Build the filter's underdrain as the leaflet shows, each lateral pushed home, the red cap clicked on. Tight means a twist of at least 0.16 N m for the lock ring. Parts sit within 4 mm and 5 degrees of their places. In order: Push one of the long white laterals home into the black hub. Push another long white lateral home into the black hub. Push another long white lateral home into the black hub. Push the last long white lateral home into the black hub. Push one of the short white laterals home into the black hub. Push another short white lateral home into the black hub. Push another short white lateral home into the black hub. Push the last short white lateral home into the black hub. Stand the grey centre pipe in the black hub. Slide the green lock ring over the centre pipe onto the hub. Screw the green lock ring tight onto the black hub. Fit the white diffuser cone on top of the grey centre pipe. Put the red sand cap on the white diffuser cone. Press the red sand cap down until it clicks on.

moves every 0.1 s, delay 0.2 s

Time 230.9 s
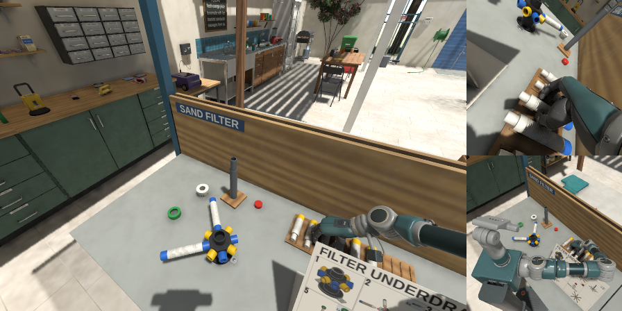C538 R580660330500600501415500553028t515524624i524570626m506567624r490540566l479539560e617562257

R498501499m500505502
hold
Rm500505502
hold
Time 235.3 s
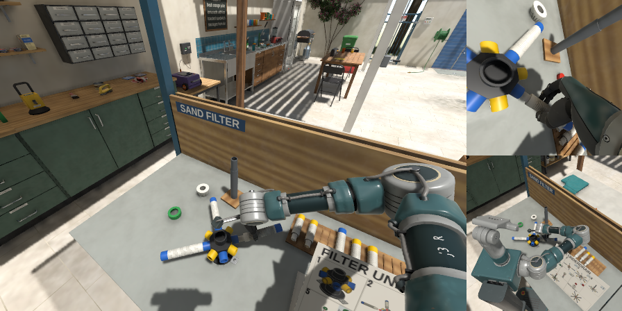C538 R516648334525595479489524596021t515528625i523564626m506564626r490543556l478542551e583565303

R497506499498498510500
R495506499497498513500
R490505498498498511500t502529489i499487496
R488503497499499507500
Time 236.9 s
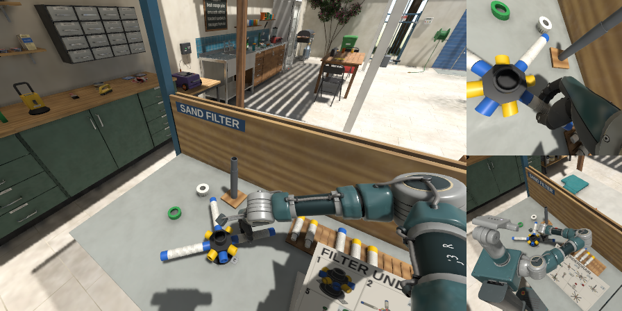C538 R510650333508597476480525595026t513525624i524567626m506567626r490543556l478542551e587568300

Rt501499500i500502500m500501499r500498506l501498505
Rt501501500r500499504l501499503
R500498499i499499500l501499506
R500489499r500498503
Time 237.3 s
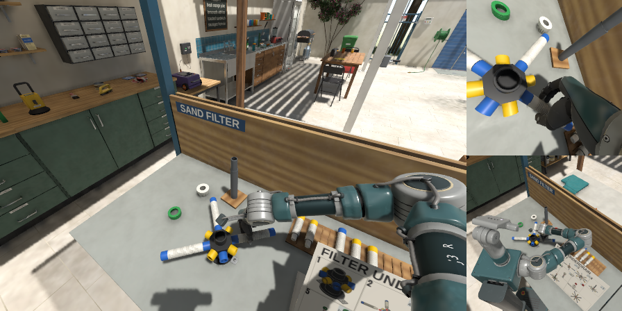C538 R510650333508597476480525595032t514523624i524570626m506570626r490541560l478540554e587568300

R502477498r500498503l500499504
R508460498501498500500r500499503e513478492
R516447496501495500500e525470483
R530443495502491501500r500501502e538471468
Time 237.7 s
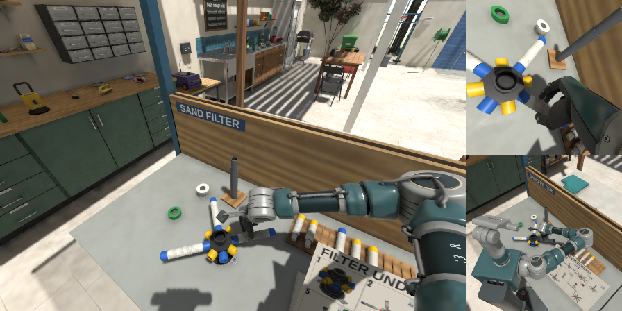C538 R511644333508597477480525595030t514524624i524569626m506569625r490539564l478539559e588566299

R544449492503487502500
R556462491505483503500
R563474490505481503500
R567484490505480503500
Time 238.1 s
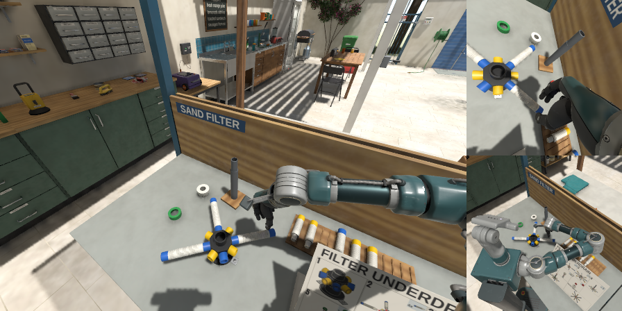C538 R525624331509598482466520592030t515524624i524569626m506569625r490540566l478539559e602556287

R567492490505480503500
R566500491504481504500
R564506491504481504500e512507442
R562513492504481504500e506507454
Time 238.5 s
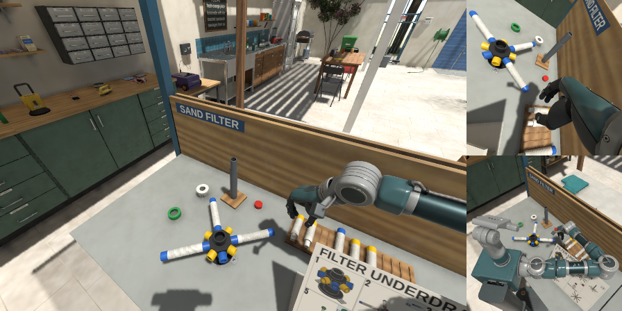C538 R552618328508599491442512580030t515524624i524569626m506569625r490540566l478539559e617556257

R560522491504482504500e502507467
R555535492503484504500e501504482
R547547493503486503500
R533553495502489502500
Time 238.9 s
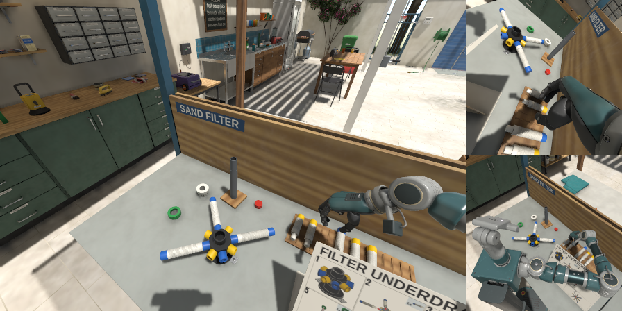C538 R577624324503600498423504564030t515524624i524569626m506569625r490540566l478539559e620558238

R519551497501493501500
R508541498
R503529498
R500514498
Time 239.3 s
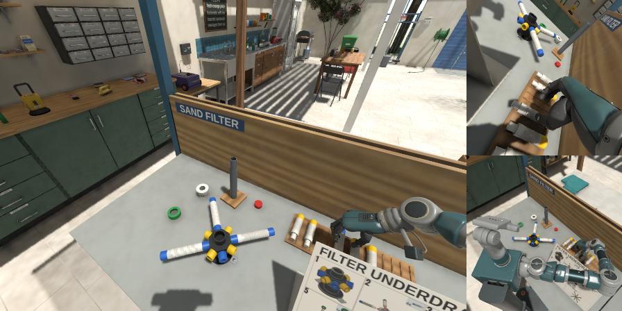C538 R589645322500600499416500554030t515524624i524569626m506569625r490540566l478539559e620559240

R498505498501499500500
hold
R499499499
hold
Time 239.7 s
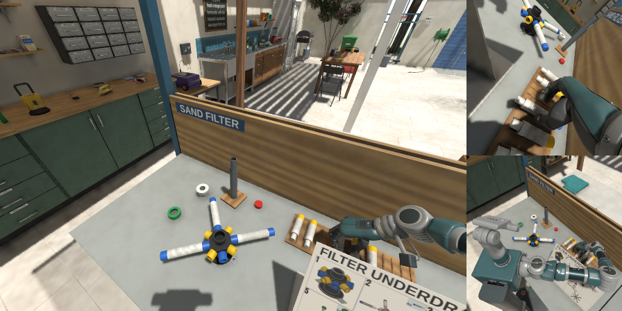C538 R590651322500600500415500553030t515524624i524569626m506569625r490540566l478539559e620559244

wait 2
R498506501
R498513502
R498519502
R499519500
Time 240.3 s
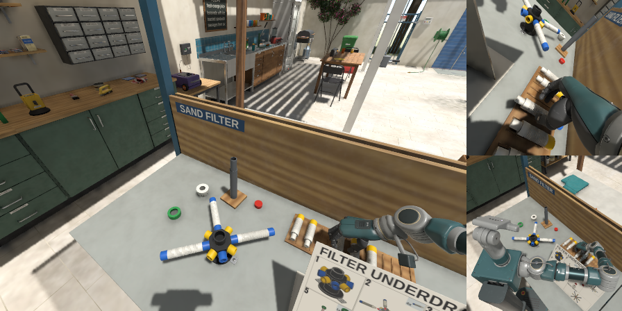C538 R590653323500600500415500553030t515524624i524569626m506569625r490540566l478539559e620559245

R499516499
R499511498500500499500
R499505498
R499501499
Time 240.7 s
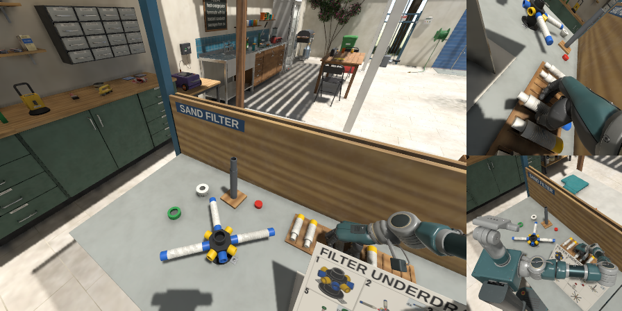C538 R590660324500600500415500553030t515524624i524569626m506569625r490540566l478539559e619560250

R499499499
hold
hold
Rt500505500i500493500m500495500
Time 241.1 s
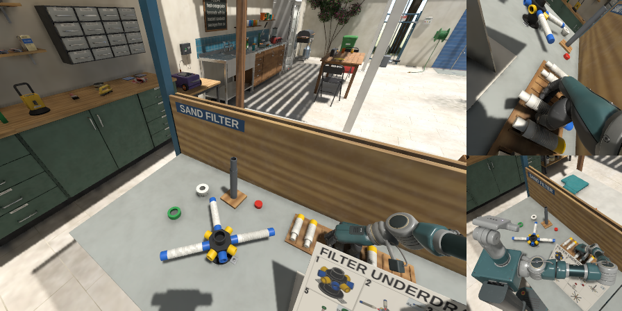C538 R590661323501600500415500553030t515524624i524569626m506569625r490540566l478539559e618560252

hold
Rt500501500i500493500m500495500
Rt501502500i500496499m500499500
Rt501514497i499492498m500495498r500500499l501500499
Rt503526492i498489496m500491496r500500497l501500497
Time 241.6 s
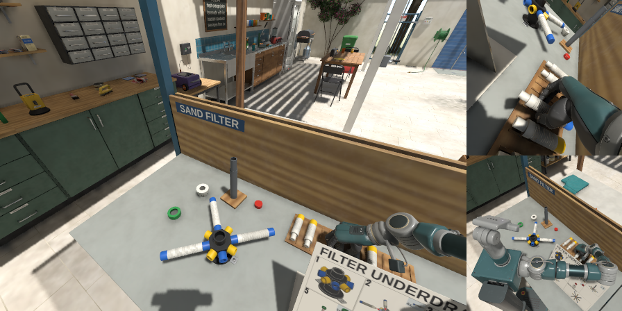C538 R590661324501600500415500553025t514525625i524565627m506565626r490540566l478539559e618560252

Rt503532488i498485494m500488494
Rt503530489r500500497l501500497
R498494499i497483494m499486494r500500497l501501497
R497484500
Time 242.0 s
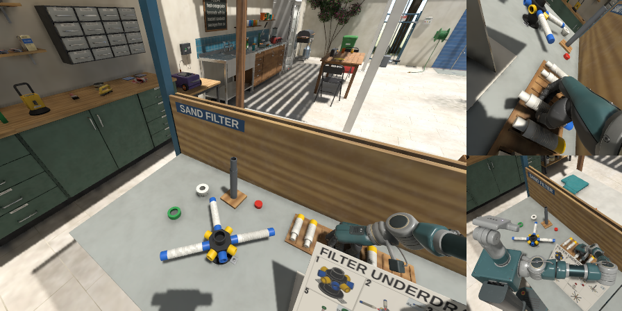C538 R590661323501600500415500553022t515527624i524564626m507564625r490540563l479539557e618560251

R491469504500499500500r500500497l500500498
R483455510500498500500t504529489l500500498
R471449517500495501500r500501497l500500498
R459452523500492501500
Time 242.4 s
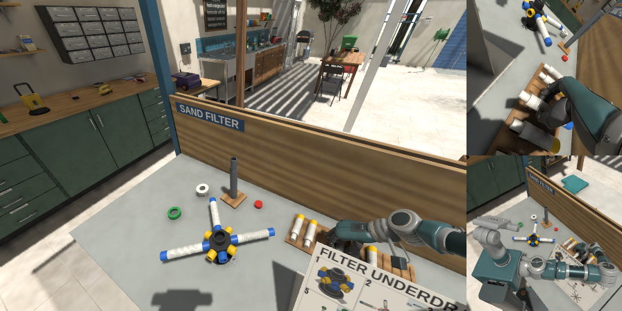C538 R588655324501600500415500552022t514528624i523564626m506564625r490540560l479540554e619559248

R449460527501488500500
R442468527501483500500r499501499l500501499
R438476523501476501500
R435482518502468503500
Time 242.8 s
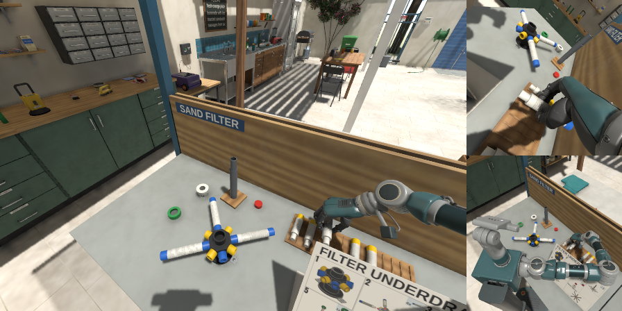C538 R574637334500600501410500543022t515528624i523564626m506565625r490541557l479540552e618558253

R436487511502460503500r500501499l500501499e471497558
R439491504502455504500
R444494497502453504500
R450498490501452504500
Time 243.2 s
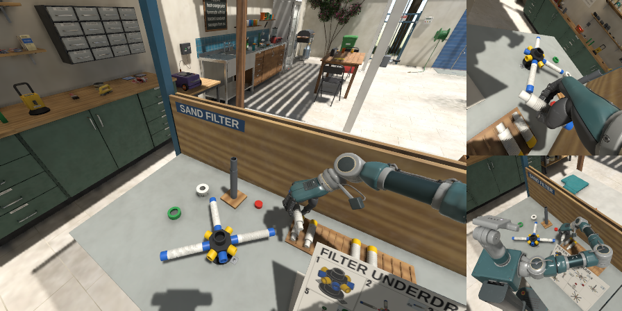C538 R549629342497600502400497502022t515528624i523564626m506565625r490542557l478541551e609557275

R457499486500451504500e458505542
R461500483499451504500e456504538
R465501480499452504500e454504535
R467502478498452504500e453505531
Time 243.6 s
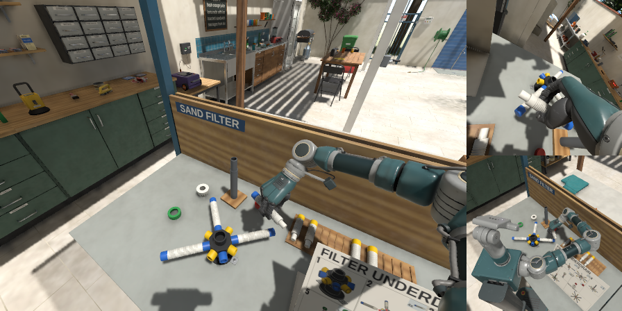C538 R528628339491600499421492439022t515528624i523564626m506565625r490542556l478541551e594559294

R470503476497452503500e454504526
R472504475497451502500e453506523
R473503473497451502500e454503519
R474505471497452502500e454503516
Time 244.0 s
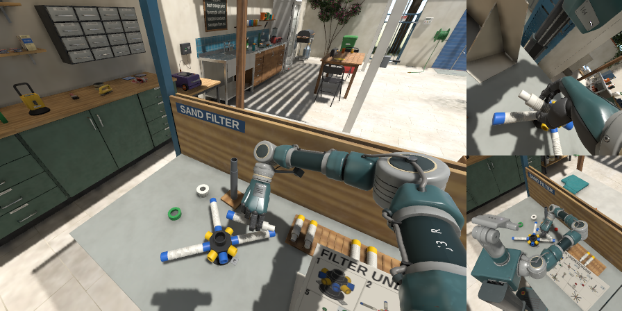C538 R515629331490599489478487403022t515528624i523564626m506565625r490542556l478541551e576560307

R476506470496452501500e454502513
R477508469496452500500e452501511
R478509468496452499500e448494509
R479511466497452499500e447493506
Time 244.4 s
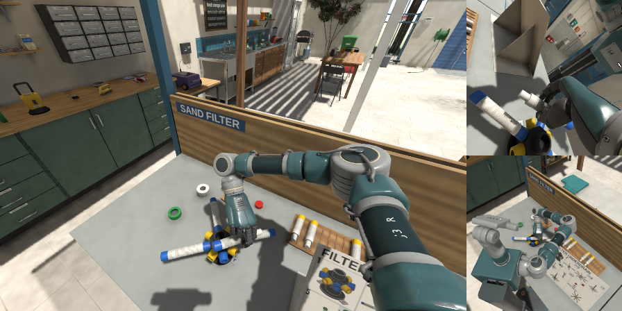C538 R505631320498598480544483412022t515528624i523564626m506565625r490542556l478541551e558561315

R481513466497453498500e451500502
R482517466497455498500e453507499
R485520469498460498500e458510497
R488523474498467498500e463514495
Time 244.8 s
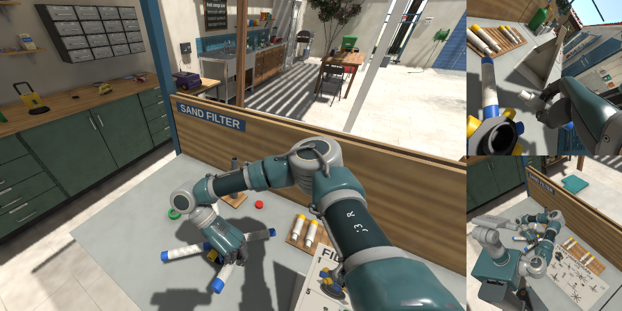C538 R497636307514597479589478460022t515528624i523564626m506565625r490542556l478541551e538560318

R492521481499477498500e474514495
R495520488500486499500e481514495
R498516494500493500500e491510497
R499508498e497503499
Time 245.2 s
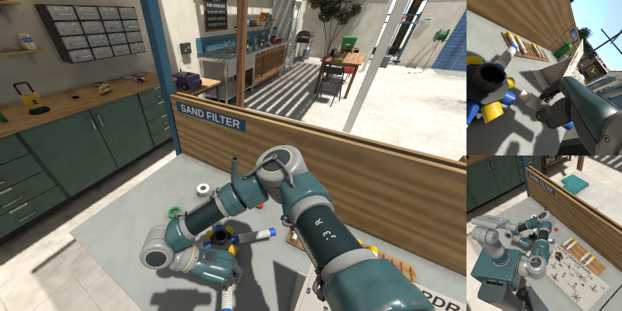C538 R493644298526596486597475506022t515528624i523564626m506565625r490542556l478541551e523565316

hold
R499500499
hold
hold
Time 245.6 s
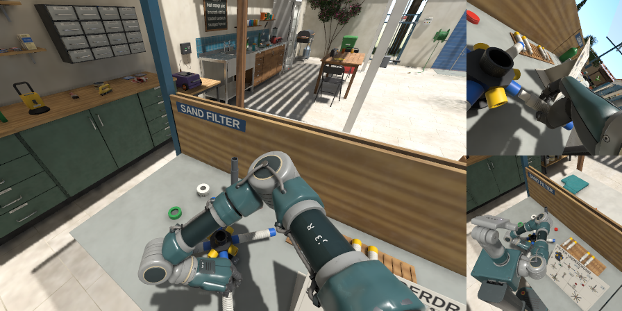C538 R492648296527596487596475512022t515528624i523564626m506565625r490542556l478541551e520567316

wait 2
Rt502529489m499487495r500501500
R500500499
R501500499
hold
R500500499
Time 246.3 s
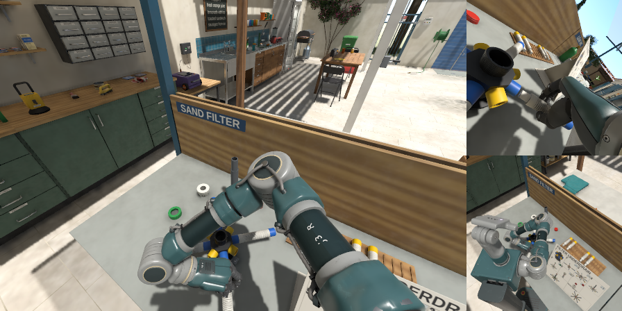C538 R492648296526596487596475512022t514528624i523564626m506565625r490543556l478541551e520567316

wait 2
R499500503500502499500
R498500506500503499500
R498500506
R498500503500501500500
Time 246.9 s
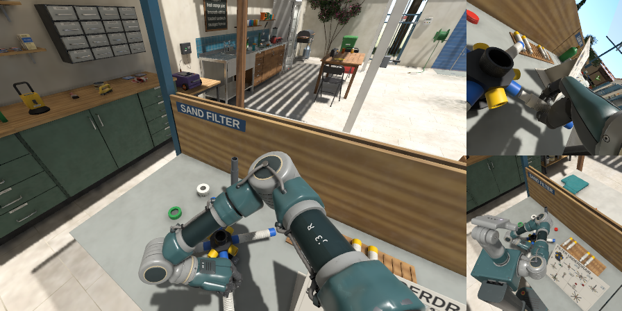C538 R492648297527596487596475511022t513528624i523564626m506565625r490543556l478541551e520567316

R498499500
R498498499
R499499499503498501500t505529489m500486494
R501501501505495501500
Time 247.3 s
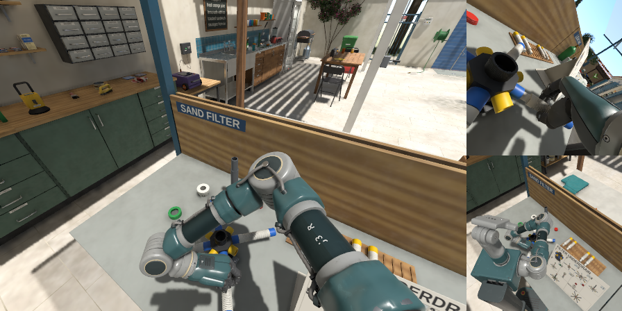C538 R492648299527595486596474509022t513528624i523564626m506565625r490543556l478541551e521567315

R503504503508493502500
R503505505510492503500e501501500
R501504508508493502500e502503500
R500503510505495501500
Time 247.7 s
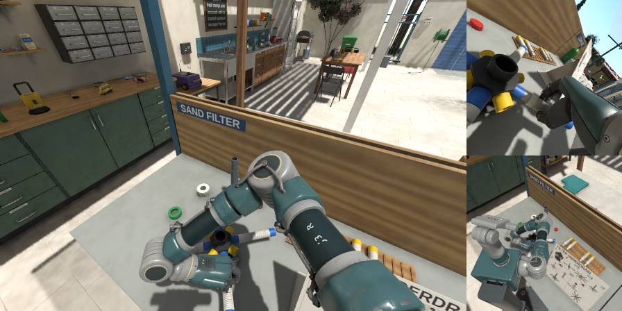C538 R492649300526596494596475513022t514528624i523564626m506565625r490543556l478541551e520566316

R499501509
R498500505
hold
R499500501501500500500
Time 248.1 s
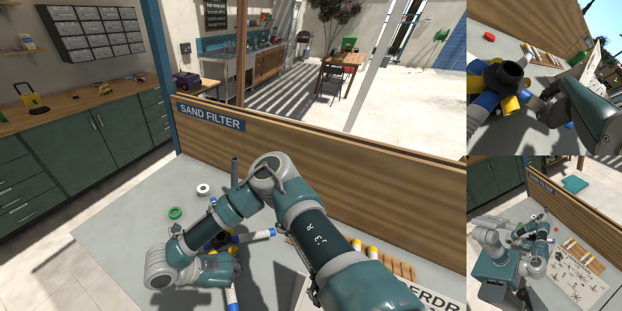C538 R493651304524597504595476518022t514528624i523564626m506565625r490543556l478541551e520567316

hold
hold
Rt504522493i499487496m499489496
Rt501508498i500495499m500496499
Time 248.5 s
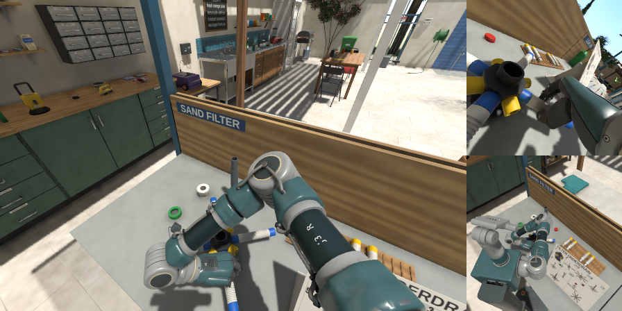C538 R492651304524597504595476518022t513528624i523564626m506565625r490543556l478541551e520567316

Rt500499500i500501500m500501500
Rt500499500
Rt501499500i499502500m500502500
Rt501499500i500502500m500502500
Rt501497500i500504500m500504500
